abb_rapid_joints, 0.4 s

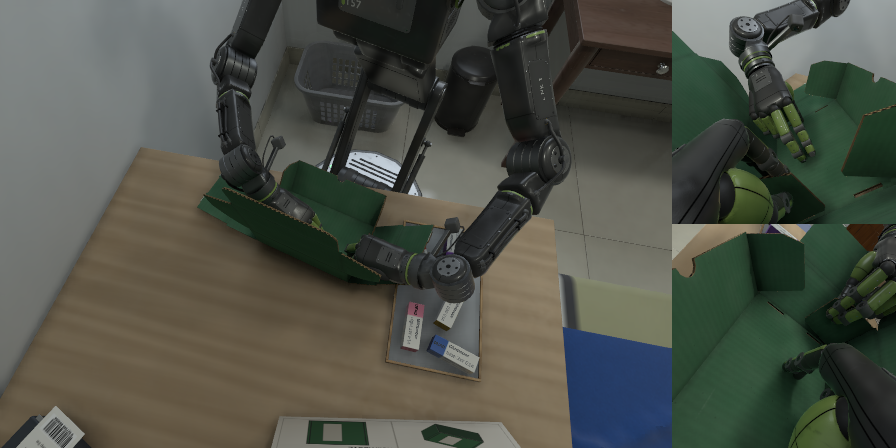R joints 41 12 -48 76 66 -72 -53, 468 24 15, 2 3 -100, -2 100 3, 96, tips 16 -11 122, 24 104 125, 6 106 126, -10 40 66, -22 39 60. L joints 39 40 -41 70 112 -76 -77, 475 183 60, -9 -39 -92, -12 92 -38, 0, tips 8 -41 123, 18 -53 126, 5 -54 125, -10 -43 56, -22 -41 51. Torso joints 434. Base. Camera 778 271 798, -41 -20 -89, -48 88 2
T_ROB_R: MoveAbsJ [40.9,12.1,-48.1,76.2,66.3,-72.0,-52.7], vmax, fine, tool0;
T_ROB_R: g_MoveTo 96.0;
T_ROB_R: Set_thumb [16.1,-10.9,122.2];
T_ROB_R: Set_index [23.6,104.3,124.8];
T_ROB_R: Set_middle [6.0,105.8,125.8];
T_ROB_R: Set_ring [-9.6,40.3,66.2];
T_ROB_R: Set_little [-21.7,39.2,59.6];
T_ROB_L: MoveAbsJ [39.3,40.3,-41.3,70.1,112.5,-75.6,-76.9], vmax, fine, tool0;
T_ROB_L: g_MoveTo 0.0;
T_ROB_L: Set_thumb [7.8,-41.3,122.5];
T_ROB_L: Set_index [18.2,-52.7,125.9];
T_ROB_L: Set_middle [5.4,-53.8,125.2];
T_ROB_L: Set_ring [-10.0,-43.2,55.9];
T_ROB_L: Set_little [-22.0,-41.5,50.8];
Set_torso [433.9];
Set_base [0.0,0.0,0.0];

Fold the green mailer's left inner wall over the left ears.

T_ROB_R: MoveAbsJ [40.9,11.5,-49.1,74.6,65.1,-72.0,-52.2], vmax, fine, tool0;
T_ROB_R: Set_thumb [18.3,-8.5,122.4];
T_ROB_R: Set_index [23.7,106.2,124.6];
T_ROB_R: Set_middle [3.0,107.8,125.8];
T_ROB_R: Set_little [-21.5,39.2,59.7];
T_ROB_L: MoveAbsJ [41.5,34.7,-40.6,55.1,118.7,-85.0,-79.7], vmax, fine, tool0;
T_ROB_L: Set_thumb [23.2,-63.3,114.0];
T_ROB_L: Set_index [19.2,-35.7,119.4];
T_ROB_L: Set_middle [5.4,-43.7,120.2];
T_ROB_L: Set_ring [-10.2,-42.6,55.7];
T_ROB_L: Set_little [-21.3,-40.7,51.5];
